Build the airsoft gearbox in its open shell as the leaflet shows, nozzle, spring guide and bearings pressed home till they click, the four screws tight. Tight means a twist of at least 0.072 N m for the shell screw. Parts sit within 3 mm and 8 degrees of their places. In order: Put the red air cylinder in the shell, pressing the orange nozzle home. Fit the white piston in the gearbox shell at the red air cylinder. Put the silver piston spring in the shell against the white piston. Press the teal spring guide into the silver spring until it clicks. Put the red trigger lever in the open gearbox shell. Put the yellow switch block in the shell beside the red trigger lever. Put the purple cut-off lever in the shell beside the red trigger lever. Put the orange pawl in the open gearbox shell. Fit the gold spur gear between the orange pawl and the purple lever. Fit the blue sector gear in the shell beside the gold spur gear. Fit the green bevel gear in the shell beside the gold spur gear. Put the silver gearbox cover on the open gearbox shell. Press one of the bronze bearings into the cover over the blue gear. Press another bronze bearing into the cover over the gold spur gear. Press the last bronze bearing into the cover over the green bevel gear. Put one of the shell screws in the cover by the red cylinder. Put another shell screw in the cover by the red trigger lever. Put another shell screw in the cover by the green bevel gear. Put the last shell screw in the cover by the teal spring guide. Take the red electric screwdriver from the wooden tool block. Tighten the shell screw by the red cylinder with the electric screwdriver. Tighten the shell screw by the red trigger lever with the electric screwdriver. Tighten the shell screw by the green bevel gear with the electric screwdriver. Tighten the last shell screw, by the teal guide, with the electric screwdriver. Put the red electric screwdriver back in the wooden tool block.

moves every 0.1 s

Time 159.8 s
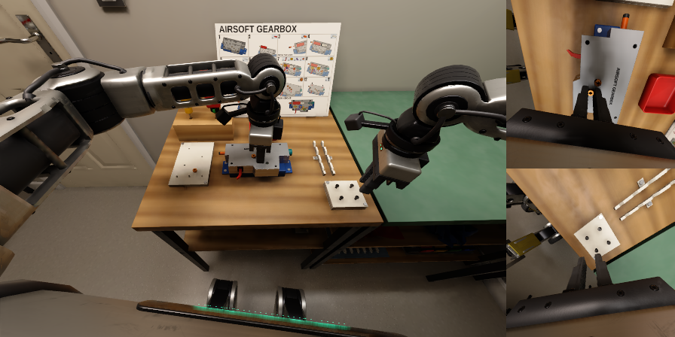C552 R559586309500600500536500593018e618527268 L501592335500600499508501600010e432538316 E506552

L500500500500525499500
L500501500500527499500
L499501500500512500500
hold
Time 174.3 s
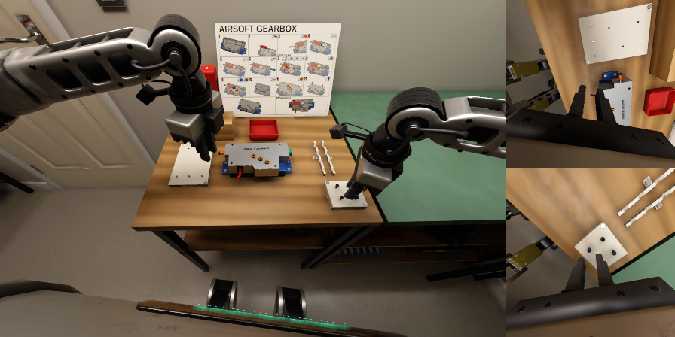C552 R554596311500600500546500589021e615530272 L468577324501600500536499593019e401531305 E506552

R494518502500504500500 L441490488
R498509500 L454492490
L470495493
L485498497
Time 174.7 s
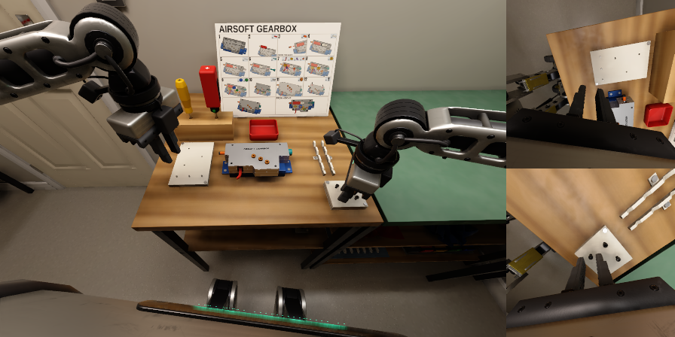C552 R553599311500600500548500588021e614533274 L451574320501600500536500593019e386530292 E506552

hold
hold
L500500500
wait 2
R501503500
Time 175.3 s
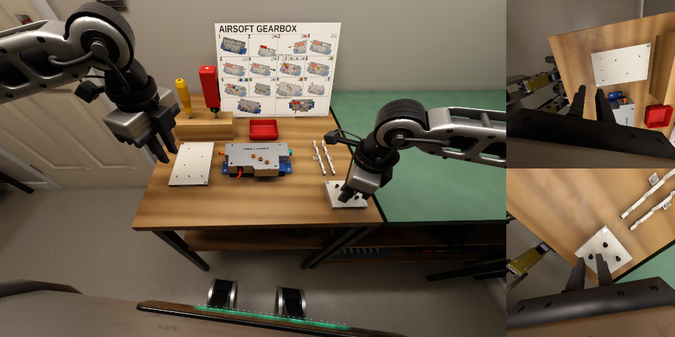C552 R553599311500600500547500588021e614533274 L450574320500600500536500593019e385530291 E506552

R501507500
R500509500
R500508500
R500505500
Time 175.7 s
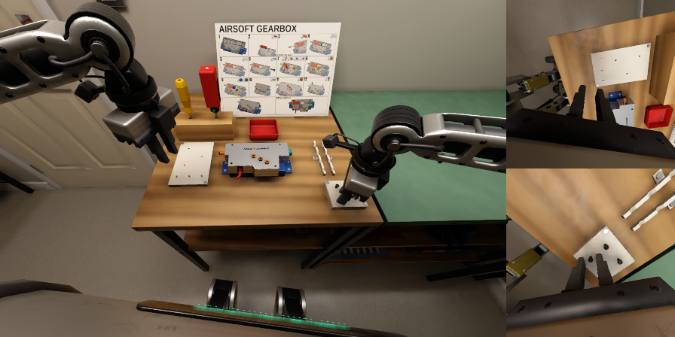C552 R553602311500600500547500588021e614534274 L450574320500600500536500593019e385530291 E506552

hold
hold
R500500500500500500479
hold
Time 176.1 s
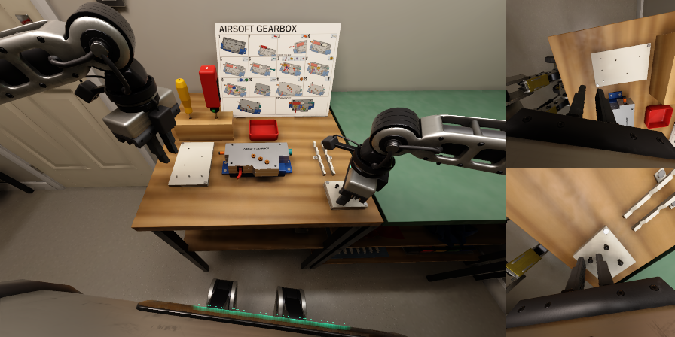C552 R553603311500600500547500588009e614534274 L450574320500600500536500593019e385530291 E506552

hold
hold
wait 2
R500491500e502493499
R499480501e500488501
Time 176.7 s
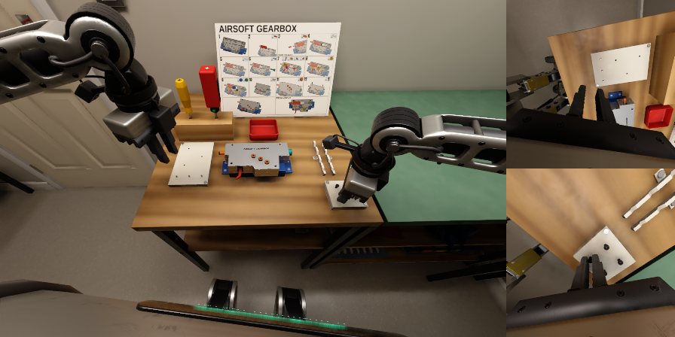C552 R553602311500600500547500588008e614533274 L450574320500600500536500593019e385530291 E506552

R493465504
R485457508
R470462516
R457474523
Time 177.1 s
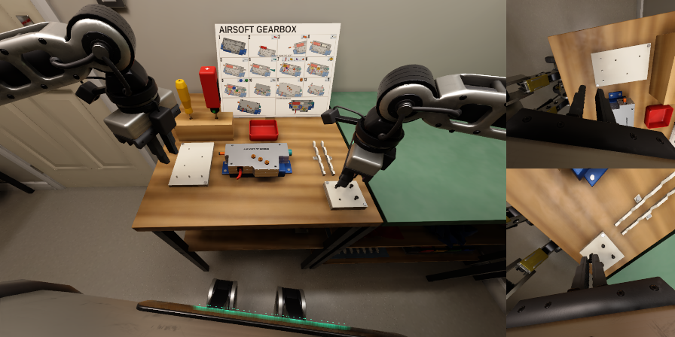C552 R547586315500600500547500588008e610527280 L450574320500600500536500593019e385530291 E506552

R448485527
R446492529e453492539
R445496529e449495535 Le500498500
R445497529e447498530
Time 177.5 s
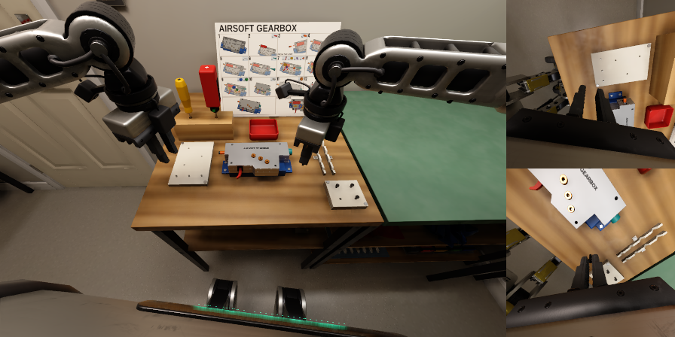C552 R524581326501600499547500588008e590524297 L450574320500600500536500593019e385529291 E506552

R445497529
R445499530
R445500530
R446501530
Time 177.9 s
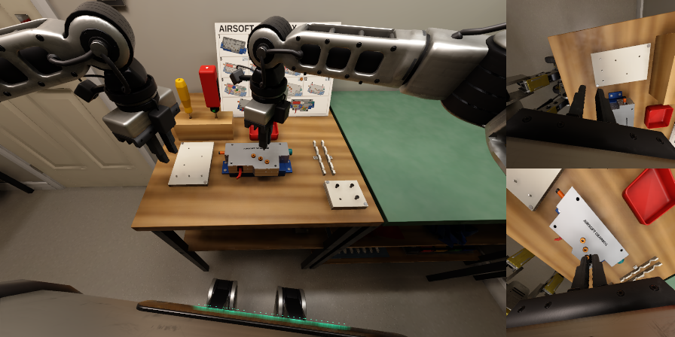C552 R501580338501600499548501588008e564524306 L450574320500600500536500593019e385529291 E506552

R448503529
R453507526
R469513517
R487517509
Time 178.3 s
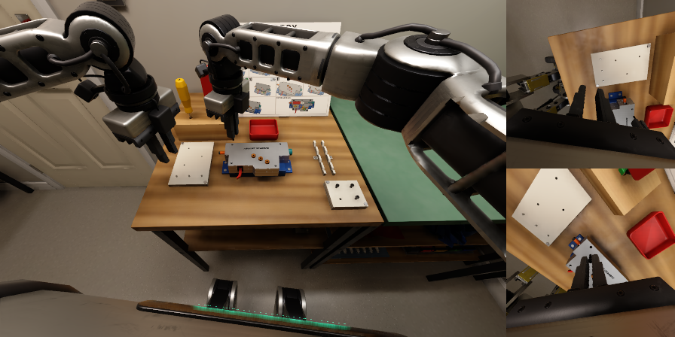C552 R482583348500600499547501588008e540526306 L450574320500600500536500593019e385529291 E506552

R498513504
hold
hold
hold
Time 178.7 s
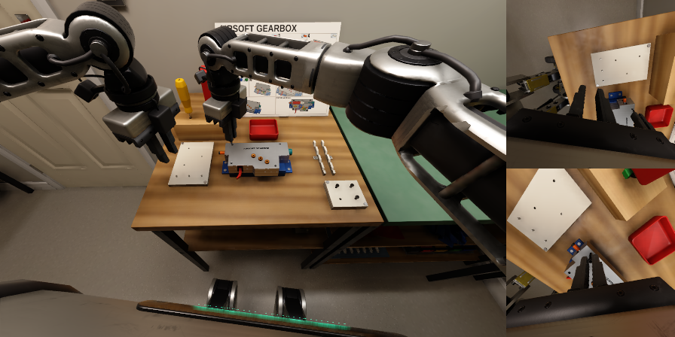C552 R481586349500600500547500588008e538528305 L450574320500600500536500593019e385529291 E506552

hold
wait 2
R501502501
R501503501
R500504500
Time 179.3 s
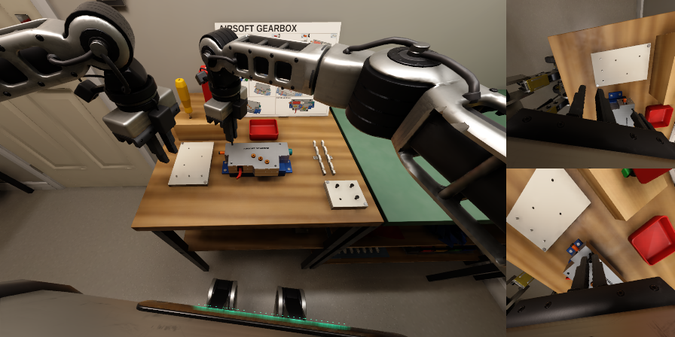C552 R481587349500600500547500588008e538528305 L450574320500600500536500593019e385529291 E506552

R500503500
R500504500
R500504500
R500503500
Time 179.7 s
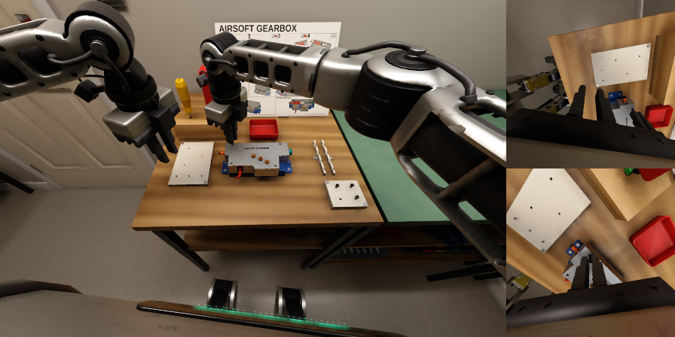C552 R481589349500600500547500588008e538529305 L450574320500600500536500593019e385529291 E506552

hold
hold
hold
R500504500
R500507500
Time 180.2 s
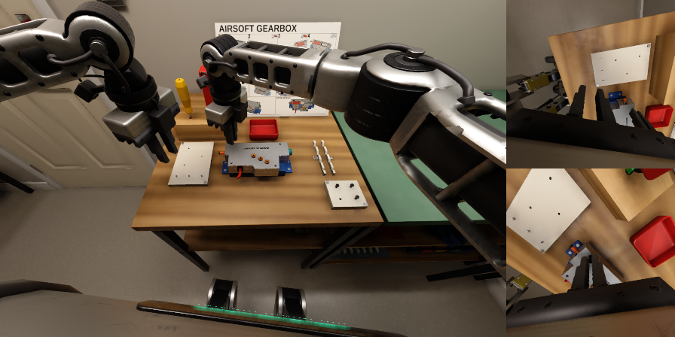C552 R481590349500600500547500588008e538530305 L450574320500600500536500593019e385529291 E506552

R500508500
R500506500
R500504500
R500502500
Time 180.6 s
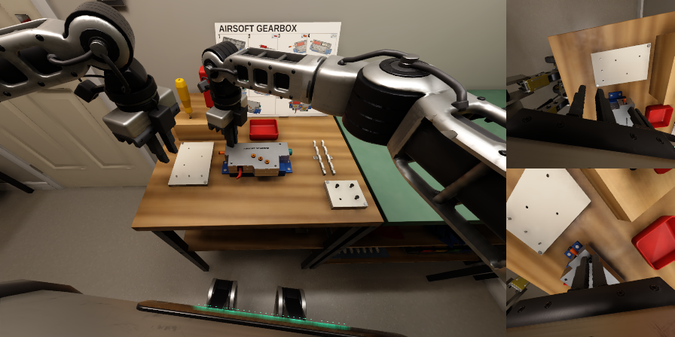C552 R481592349500600500547500588008e538531305 L450574320500600500536500593019e385529291 E506552

hold
hold
R500500501500500500510
R500500501500500500508
hold
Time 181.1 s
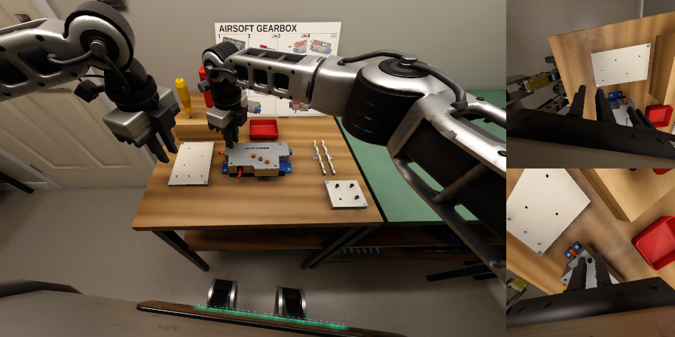C552 R481592349500600500547500588016e538531305 L450574320500600500536500593019e385529291 E506552

hold
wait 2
R501491499 L499500494
R505482498500500500505 L498500486
R521481491 L497500474
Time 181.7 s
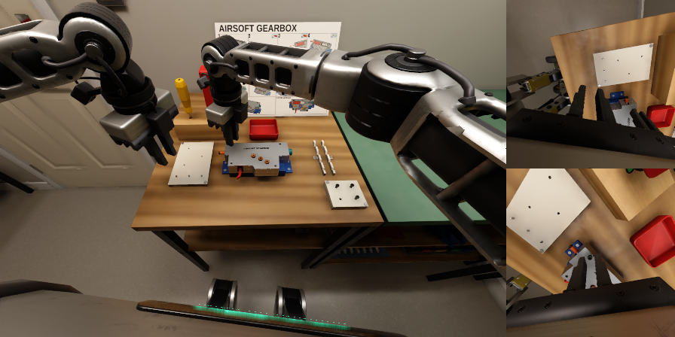C552 R482588349500600500547500588021e540529306 L450574317500600500536500593019e384529290 E506552

R540486481 L497500467
R553492476 L498500471
R557498473 L498500480
R558501473 L499500490
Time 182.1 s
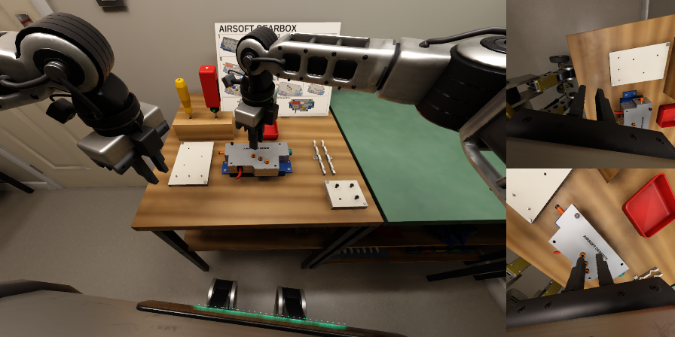C552 R501585340500600501547500588021e565526306 L449574306500600500536500593019e380529285 E506552

R559502472 L500500497
R559503472
R559504472
R559505472
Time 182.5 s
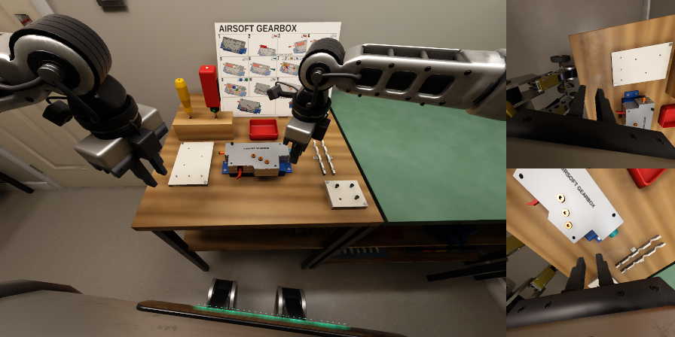C552 R526585328500600501547500588021e591526296 L449574305500600500536500593019e380529285 E506552

R559506472
R558507473
R557509473e542500453
R553516475
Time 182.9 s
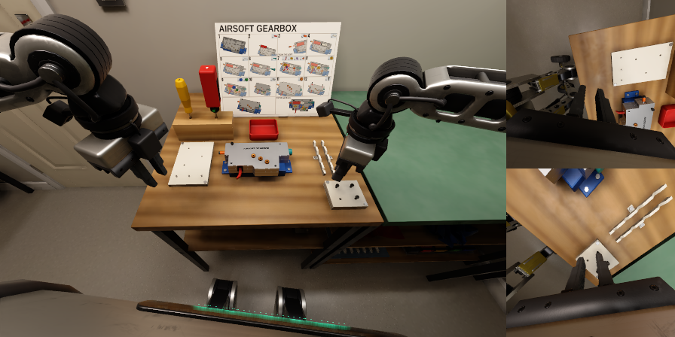C552 R551588317500600500547500588021e611527278 L449574305500600500536500593019e380529285 E506552

R545523479
R528525487
R511522494
R502513499
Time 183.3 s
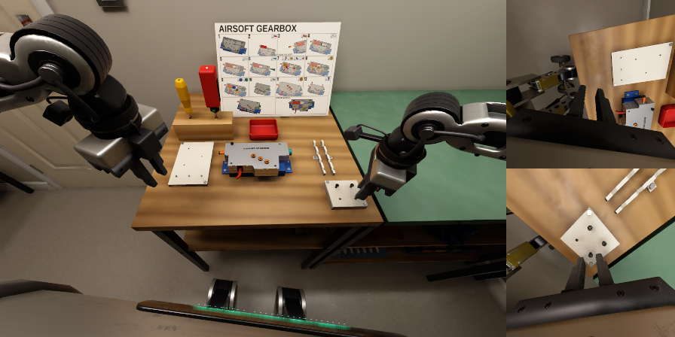C552 R563598311500600500547500588021e619530267 L449574305500600500536500593019e380529285 E506552

hold
R500501500
hold
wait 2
R500503500
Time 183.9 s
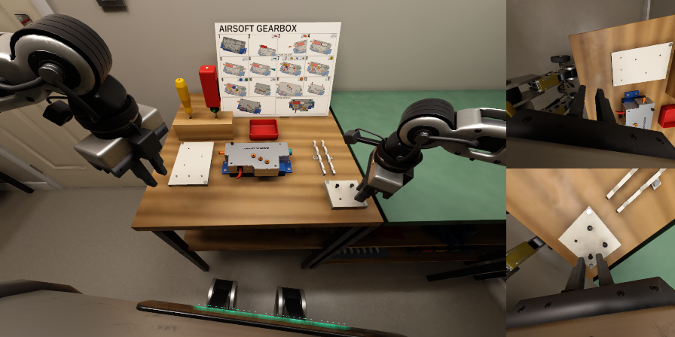C552 R563599311500600500547500588021e619531267 L449574305500600500536500593019e380529285 E506552

R500507500
R500509500
R500508500
R500505500
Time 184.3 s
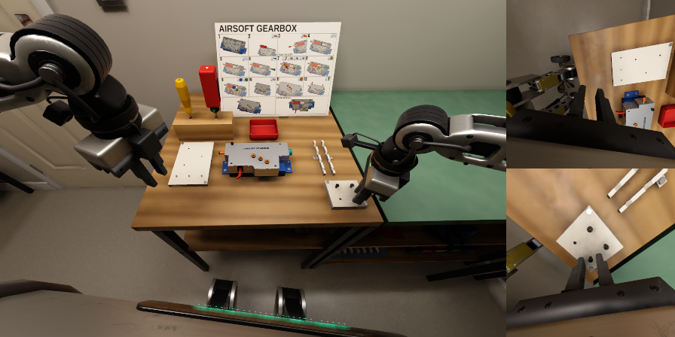C552 R563602311500600500547500588021e618532267 L449574305500600500536500593019e380529285 E506552

hold
hold
R500500500500500500479
hold
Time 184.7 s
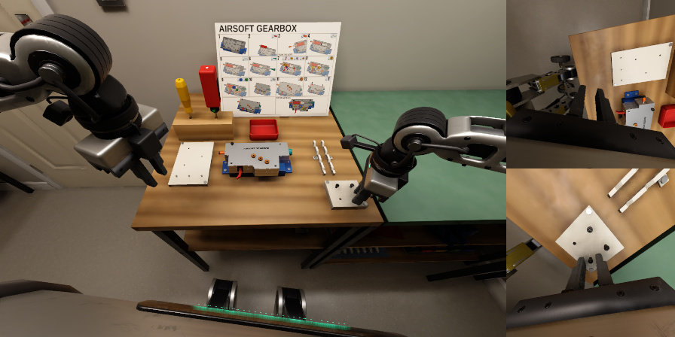C552 R563603311500600500547500588009e618532267 L449574305500600500536500593019e380529285 E506552

hold
hold
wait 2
R500491500
R499479500
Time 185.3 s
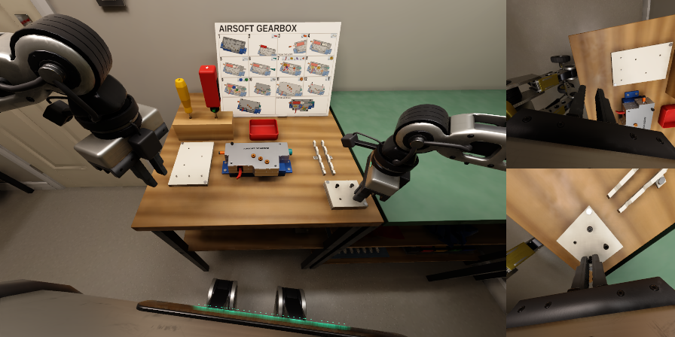C552 R563600311500600500547500588008e618532267 L449574305500600500536500593019e380529285 E506552

R492464502
R482455505
R465461509500500500500e484483528
R450475513e470486543
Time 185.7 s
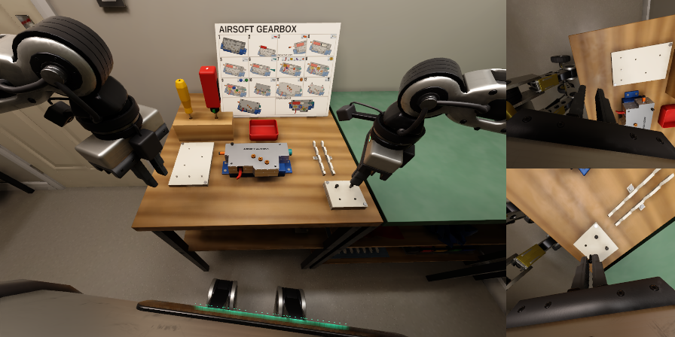C552 R553585314500600500548500588008e615527273 L449574305500600500536500593019e380529285 E506552

R442487515e462492548
R439493515e456496546
R439496515e451495542
R439497516e449498537
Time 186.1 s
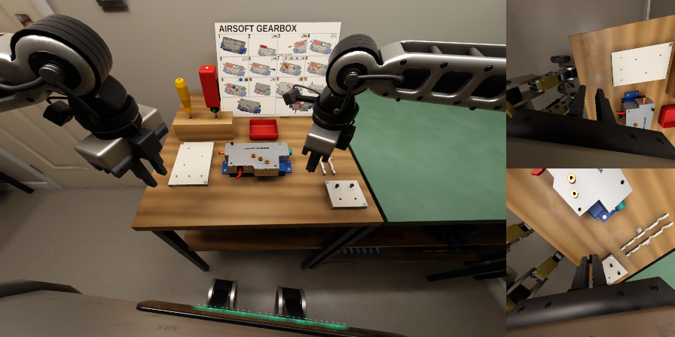C552 R527581320501600500548500588008e597523292 L449573305500600500536500593019e380529285 E506552

R439497516e446499532
R439498516
R439500516
R439501516
